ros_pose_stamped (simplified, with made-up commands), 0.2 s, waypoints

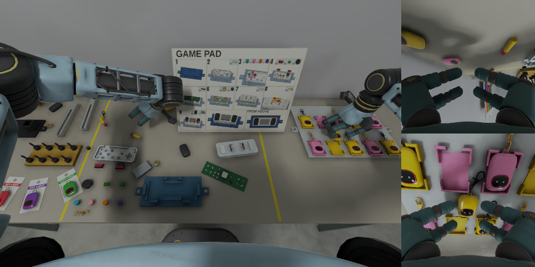R 468 -493 801, -8 -2 -100, 7 -100 2, 37, tips 19 -27 111, 19 26 111, -19 26 111, -19 -26 111. L 543 211 841, 34 60 -72, -87 49 0, 17, tips 19 17 109, 19 -17 109, -19 -16 110, -19 16 109. Base. Head 0 56. Camera 125 -2 1318, 56 0 -83, 0 -100 0
right_pose: {position: {x: 0.4684, y: -0.4928, z: 0.8011}, orientation: {x: 0.999, y: 0.034, z: -0.040, w: 0.009}}
right_gripper: {position: 0.0370}
right_thumb: {thumb_x: 0.0192, thumb_y: -0.0268, thumb_z: 0.1111}
right_index: {index_x: 0.0186, index_y: 0.0264, index_z: 0.1108}
right_middle: {middle_x: -0.0186, middle_y: 0.0261, middle_z: 0.1106}
right_ring: {ring_x: -0.0186, ring_y: -0.0263, ring_z: 0.1106}
left_pose: {position: {x: 0.5425, y: 0.2106, z: 0.8412}, orientation: {x: -0.469, y: 0.801, z: 0.189, w: 0.321}}
left_gripper: {position: 0.0173}
left_thumb: {thumb_x: 0.0187, thumb_y: 0.0169, thumb_z: 0.1092}
left_index: {index_x: 0.0186, index_y: -0.0166, index_z: 0.1090}
left_middle: {middle_x: -0.0186, middle_y: -0.0163, middle_z: 0.1095}
left_ring: {ring_x: -0.0186, ring_y: 0.0164, ring_z: 0.1093}
base: {forward: 0.0000, left: 0.0000, turn_left: 0.000}
head: {pan: 0.001, tilt: 0.979}

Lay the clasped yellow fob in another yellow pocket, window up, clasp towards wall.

right_pose: {position: {x: 0.4742, y: -0.4915, z: 0.8010}, orientation: {x: 1.000, y: 0.004, z: -0.001, w: 0.000}}
right_gripper: {position: 0.0372}
right_thumb: {thumb_x: 0.0193, thumb_y: -0.0268, thumb_z: 0.1110}
right_index: {index_x: 0.0186, index_y: 0.0268, index_z: 0.1109}
right_middle: {middle_x: -0.0186, middle_y: 0.0258, middle_z: 0.1106}
right_ring: {ring_x: -0.0186, ring_y: -0.0267, ring_z: 0.1107}
left_pose: {position: {x: 0.5428, y: 0.2106, z: 0.8409}, orientation: {x: -0.470, y: 0.801, z: 0.188, w: 0.321}}
left_gripper: {position: 0.0172}
left_thumb: {thumb_x: 0.0187, thumb_y: 0.0168, thumb_z: 0.1091}
left_index: {index_x: 0.0186, index_y: -0.0163, index_z: 0.1091}
left_ring: {ring_x: -0.0186, ring_y: 0.0163, ring_z: 0.1096}
base: {forward: -0.0001, left: -0.0002, turn_left: 0.000}
head: {pan: -0.001, tilt: 0.977}
